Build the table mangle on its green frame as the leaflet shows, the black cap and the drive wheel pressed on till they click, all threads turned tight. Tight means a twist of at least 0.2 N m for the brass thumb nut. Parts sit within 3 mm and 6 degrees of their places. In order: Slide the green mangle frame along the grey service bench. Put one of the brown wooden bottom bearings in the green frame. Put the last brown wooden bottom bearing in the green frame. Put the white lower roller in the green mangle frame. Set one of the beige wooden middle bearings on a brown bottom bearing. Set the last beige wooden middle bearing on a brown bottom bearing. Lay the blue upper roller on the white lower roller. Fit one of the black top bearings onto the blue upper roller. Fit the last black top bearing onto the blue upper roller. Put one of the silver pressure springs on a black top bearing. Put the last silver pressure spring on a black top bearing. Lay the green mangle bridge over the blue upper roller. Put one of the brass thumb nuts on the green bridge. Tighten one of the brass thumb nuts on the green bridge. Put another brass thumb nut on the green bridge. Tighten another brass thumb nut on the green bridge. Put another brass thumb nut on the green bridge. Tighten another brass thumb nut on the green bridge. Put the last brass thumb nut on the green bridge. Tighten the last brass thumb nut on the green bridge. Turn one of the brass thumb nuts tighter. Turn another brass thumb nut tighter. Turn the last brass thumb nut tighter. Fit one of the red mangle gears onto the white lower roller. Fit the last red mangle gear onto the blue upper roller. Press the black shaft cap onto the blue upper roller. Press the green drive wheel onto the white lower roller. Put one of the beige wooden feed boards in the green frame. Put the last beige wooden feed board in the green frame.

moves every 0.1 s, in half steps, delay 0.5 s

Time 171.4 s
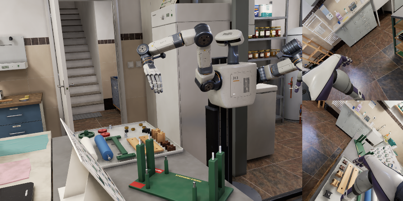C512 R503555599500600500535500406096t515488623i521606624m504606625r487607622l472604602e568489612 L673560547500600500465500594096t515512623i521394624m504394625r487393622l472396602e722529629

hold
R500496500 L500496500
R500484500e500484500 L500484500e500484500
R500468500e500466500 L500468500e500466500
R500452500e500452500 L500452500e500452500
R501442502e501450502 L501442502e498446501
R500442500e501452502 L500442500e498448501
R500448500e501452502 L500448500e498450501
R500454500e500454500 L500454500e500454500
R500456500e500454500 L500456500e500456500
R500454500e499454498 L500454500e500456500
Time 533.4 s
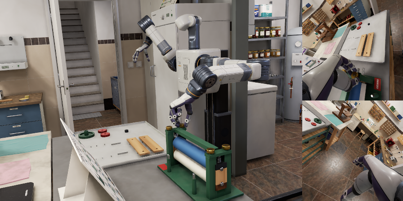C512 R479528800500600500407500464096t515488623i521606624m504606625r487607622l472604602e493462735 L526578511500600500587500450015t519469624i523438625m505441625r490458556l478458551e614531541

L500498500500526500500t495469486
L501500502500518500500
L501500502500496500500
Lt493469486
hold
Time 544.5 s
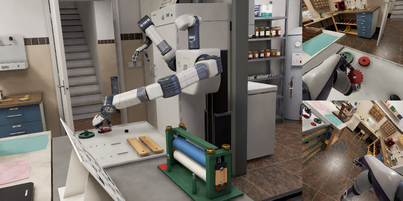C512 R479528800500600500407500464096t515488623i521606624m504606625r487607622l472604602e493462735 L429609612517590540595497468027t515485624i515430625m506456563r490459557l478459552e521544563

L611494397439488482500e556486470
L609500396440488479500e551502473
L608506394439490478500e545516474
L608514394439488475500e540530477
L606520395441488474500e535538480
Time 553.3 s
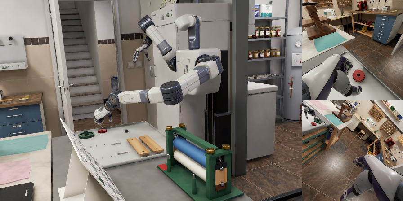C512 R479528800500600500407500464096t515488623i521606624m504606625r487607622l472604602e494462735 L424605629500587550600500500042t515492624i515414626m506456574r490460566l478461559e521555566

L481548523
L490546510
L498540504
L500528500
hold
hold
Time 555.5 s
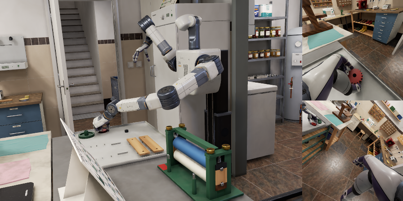C512 R480528800500600500407500464096t515488623i521606624m504606625r487607622l472604602e494462735 L419618634500587550600500500030t516486625i515424626m506456574r490460566l478461559e518563575

Li502520495m500500497
Lt500477495i502521494m500500497r500500497l501499498
Lm500500497l501499498
Lt501478496m500500497r500500497l500500498
Lm500500497r499500497l500500498
hold
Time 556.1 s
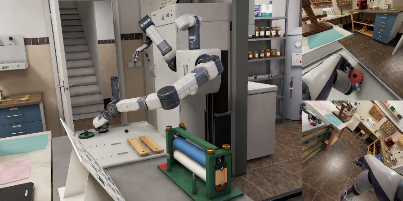C512 R480528800500600500407500464096t515488623i521606624m504606625r487607622l472604602e494462735 L419618634500587550600500500026t516484625i515428625m506456571r491460563l479461557e518563575

Lm500500497r500499497l500499498
hold
L501496497e500490496
L503466494499500498500m500499498r499499499l500499499e500472484
L511432487496500498500t501481497i503518496
L530420464485500495500t501483497i503515497r499499499l500499499
L556432440473500490500t501481497i503518496r500498499
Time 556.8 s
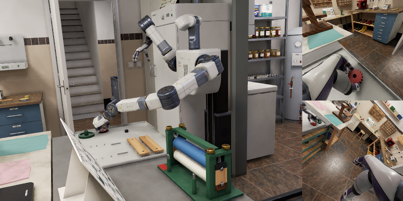C512 R480528800500600500407500464096t515488623i521606624m504606625r487607622l472604602e494462735 L419618634500587550600500500026t516484625i515428625m506456565r490459558l479460553e518563575

L571448422466500485500t501479496i502520495
L577456417465502483500t502478495i502521494
L576464415465502483500e537440449
L576466415465502483500e541438451
L577468417464502481500
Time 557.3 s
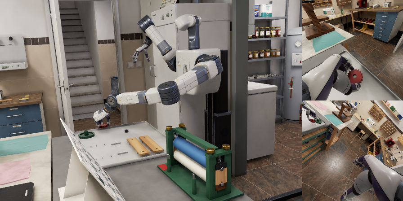C512 R479528800500600500407500464096t515488623i521606624m504606625r487607622l472604602e493462735 L423607629502589545600498500027t515484625i515428626m506455563r490458556l478458551e519556570

L578470416464502481500
L578474416464502481500
L577478414466502480500
L577482414465502479500e539464471
L577484414463502480500e539466475
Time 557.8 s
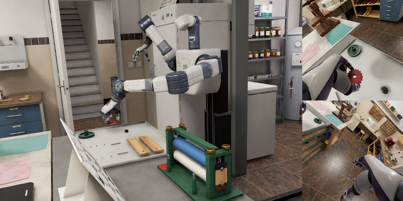C512 R479528800500600500407500464096t515488623i521606624m504606625r487607622l472604602e494462735 L441598608513598518599486502026t515483624i514428625m506455563r490457556l478458551e528542556

Re497500499 L577488414463502480500e540468477
L577492414463502480500e543476478
L579496413465502479500e542480481
L577498414465502479500
L579502413465502479500
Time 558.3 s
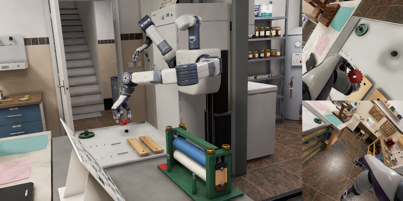C512 R479528800500600500407500464096t515488623i521606624m504606625r487607622l472604602e494462735 L460593587528595489596473507026t515483624i514428625m506455563r490457556l478458551e538532547

L579504413465502479500
L579508413465502479500
L579512413464502477500e543498487
L577516414465502479500e540498489
L576516412465500479500
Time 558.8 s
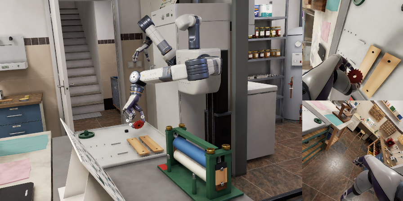C512 R479528800500600500407500464096t515488623i521606624m504606625r487607622l472604602e493462735 L479591565542583462591462516026t515483624i514428625m506455563r490457556l478458551e549527542

L576518412468500481500
L574520412471500482500
L558512420481502488500
L539506436
L519500461497500499500
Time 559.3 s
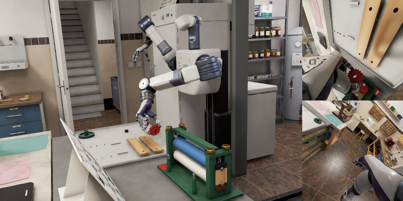C512 R479528800500600500407500464096t515488623i521606624m504606625r487607622l472604602e493462735 L499593543553560440584453527026t515483624i514428625m506455563r490457556l478458551e560526538

hold
L499498498
hold
hold
L502500499500502500500
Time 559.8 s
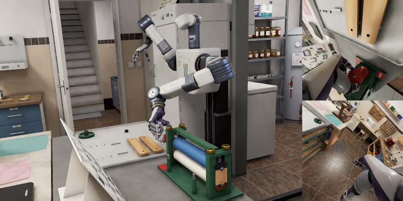C512 R480528800500600500407500464096t515488623i521606624m504606625r487607622l472604602e493461736 L513595524558544431579450535026t516483624i514428625m506455563r490457556l478458551e572528535

L502498499497504499500
L501498497
L500498493
L503498489
L506500487
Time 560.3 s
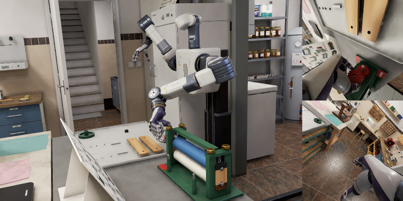C512 R479528800500600500407500464096t515488623i521606624m504606625r487607622l472604602e493461736 L513595523558544431579450535026t516483624i514428625m506455563r490457556l478458551e574529535

L506500487
L506500490
L506498490
L506498490
L505498488
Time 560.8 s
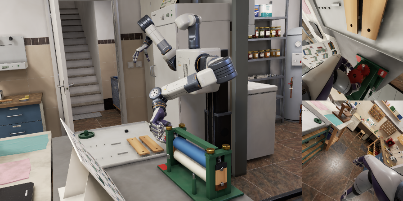C512 R479528800500600500407500464096t515488623i521606624m504606625r487607622l472604602e493461735 L513595521557543430580450534026t516483624i514428625m506455563r490457556l478458551e575529535

L505500488
L505500488
L505500488
L505498488
L504498491
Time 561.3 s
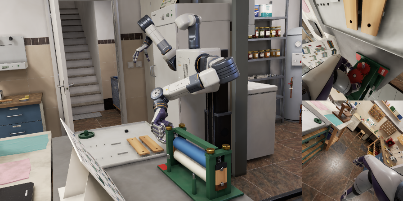C512 R479528800500600500407500464096t515488623i521606624m504606625r487607622l472604602e493461735 L515595519557543430580450534026t516483624i514428625m506455563r490457556l478458551e577529535

hold
hold
hold
L500500500t500485498i502515497
Lt500496499i501505499
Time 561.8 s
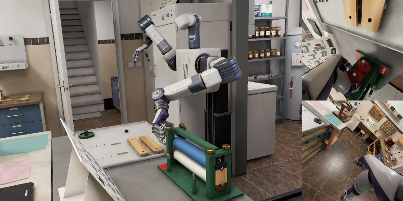C512 R479528800500600500407500464096t515488623i521606624m504606625r487607622l472604602e493461736 L516595515557543430580450534026t516483624i514428625m506455563r490457556l478458551e579529535

Lt500501500i500499500
Lt500503500i500497500
Lt500505500i500494500m500500501
Lt499509500i500489500m500501505r500501502l500500503
Lt499505500i500492500m500501506r500502506l501502505
Lt499502500m500500506r500502504l500501503
L495498507t500499500m500500506r500502506l501502505
L479490535m500500505r500501505
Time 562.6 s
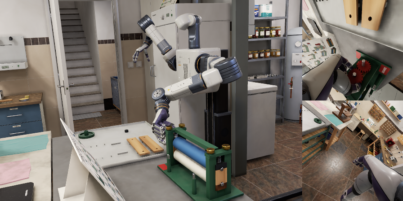C512 R479528800500600500407500464096t515488623i521606624m504606625r487607622l472604602e493461736 L516595515557543430580450534030t516485624i515425626m506455563r490457556l478458551e580529535

L459482570506500503500t500492500i500506500m500500504r500501505l501501504
L442472600520500511500t500488500i500511500e446484506
L437466615534498520500t500494500i500507500m500500501r500500501l500500501e453480506
L433464624544498525500t500495499i501506499e462480506
L434468630554496529500t500498500i500503500e472484504
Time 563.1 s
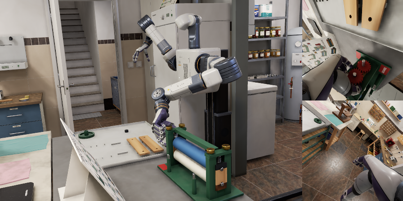C512 R479528800500600500407500464096t515488623i521606624m504606625r487607622l472604602e493461736 L516595516557543430580450534039t515491624i515416626m506456571r490460562l479460557e580529535

L434474630557496532500
L434478630557496532500t500498500i500504500
L432486631559498531500t501489498i502513497m500500498r500499498l500500498
L432494631559498531500t500499500i500501500m500500501r500499500l501500500e472510504
Re498494501 L431502629561496530500i500497500m500500501r500500501l500500501e472514507
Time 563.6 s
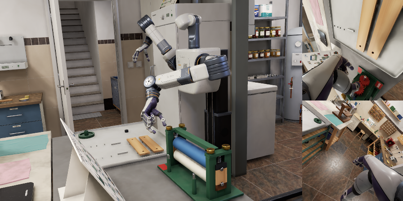C512 R479528800500600500407500464096t515488623i521606624m504606625r487607622l472604602e493461735 L501589542550565443586454524025t515481624i515426625m506456574r490460566l479461559e569526536

L431508629561496530500i499493501l500500501
L431518629561496530500
L432520627561496530500
L433530628560496528500e464554514
L436538622559496526500e463558516
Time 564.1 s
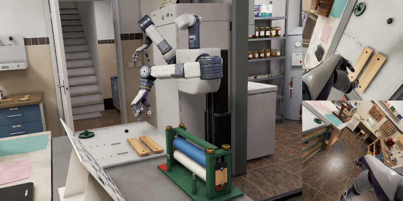C512 R479528800500600500407500464096t515488623i521606624m504606625r487607622l472604602e493461735 L485586574531593481595470507015t515475624i516433625m506457574r490459565l479461559e562526537

L445546605550498522500
L460556578538498518500
L477560543522498510500
L491560517510498506500
L498540501
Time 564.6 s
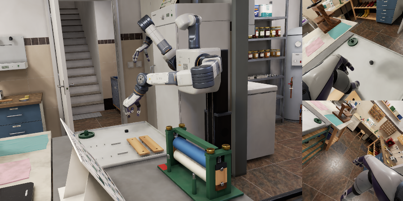C512 R479528800500600500407500464096t515488623i521606624m504606625r487607622l472604602e493461735 L468590607510595529599490500021t515478624i515428625m506456575r490460566l479461560e554535540

hold
hold
hold
L486518512
L475538526
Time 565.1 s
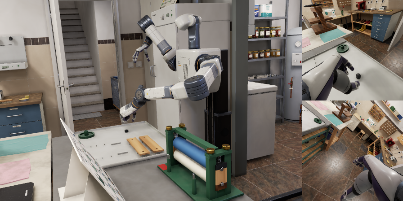C512 R479528800500600500407500464096t515488623i521606624m504606625r487607622l472604602e493461735 L461603622501587550600499500021t515478624i515428625m506456575r490460566l479461560e548548544

L473550529
L479550519
L487548510501498502500
L496542505
L502528499
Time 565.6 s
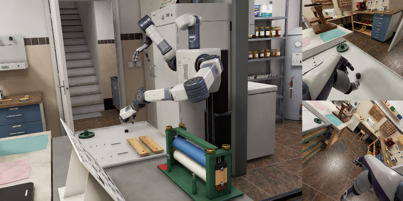C512 R480528800500600500407500464096t515488623i521606624m504606625r487607622l472604602e493461735 L460606623500587550600500500021t515478624i515428625m506456575r490460566l479461560e547549545

hold
L500502500
hold
hold
Lt500495500i500504500
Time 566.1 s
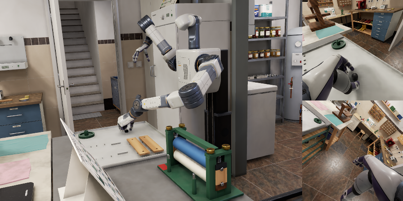C512 R479528800500600500407500464096t515488623i521606624m504606625r487607622l472604602e493461735 L456617627499587550600500501021t515478624i515428625m506456575r490460566l479461560e543557550

hold
Lt500495500
Lt500496500i500504500
Lt500496500
Lt500496500i500504500
Lt500496500i500504500
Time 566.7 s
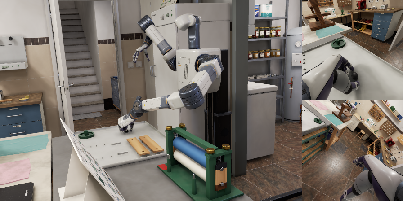C512 R479528800500600500407500464096t515488623i521606624m504606625r487607622l472604602e493461735 L456618627499587550600500501020t515478624i515428625m506456575r490460566l479461560e543558550

Lt500496500i500504500
Lt500497499i500504499
Lt501486496i502514496m500500497r500500497l500500498
Lt503477491i504523491l501500497
Lt503473489i504525489m500500497r500500497
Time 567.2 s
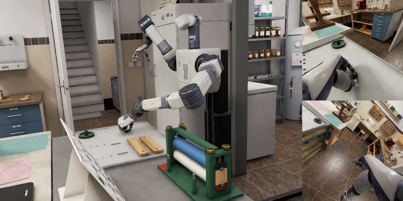C512 R479528800500600500407500464096t515488623i521606624m504606625r487607622l472604602e493461735 L456618627499587550600500501010t515471624i516434625m506456575r490460566l479461560e543558550

Lt503473489i504526489m500500497r500500497l501499497
Lm500500497r500500497
Lm500500497r500500497l500500498
Lm500500497r500500497l500500498
hold
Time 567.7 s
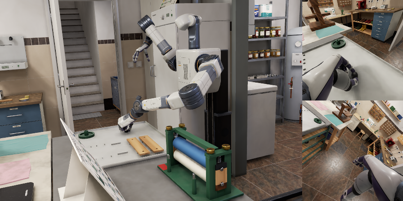C512 R479528800500600500407500464096t515488623i521606624m504606625r487607622l472604602e493461735 L456618627499587550600500501006t515468624i516437625m506456572r490460564l479461557e543558550

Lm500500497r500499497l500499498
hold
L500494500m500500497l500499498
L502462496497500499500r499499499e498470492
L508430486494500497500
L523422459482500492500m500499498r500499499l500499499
